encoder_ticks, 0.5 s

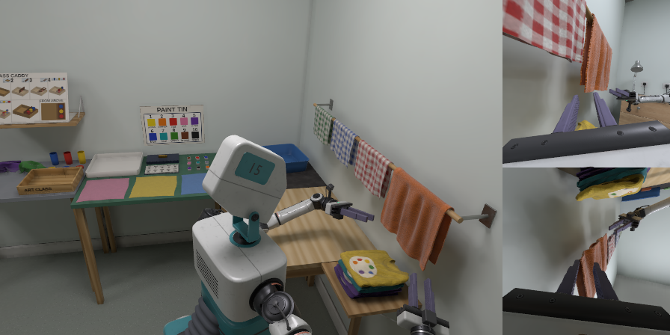R joints 116 100 -125 109 30 37 -110, 506 -346 246, 73 64 25, -69 68 26, 34. L joints 57 14 -27 62 123 -62 -57, 630 -16 242, 16 -97 18, -96 -11 25, 36. Torso joints 209. Base. Camera -377 -773 1024, 46 77 -44, 86 -50 2
3365,3181,621,3289,2386,2472,800,34,2698,2212,1738,2759,3450,1345,1403,36,209,0,0,2048

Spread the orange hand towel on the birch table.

3365,3181,621,3289,2386,2472,800,34,2683,2177,1758,2750,3465,1361,1379,36,209,0,0,2048
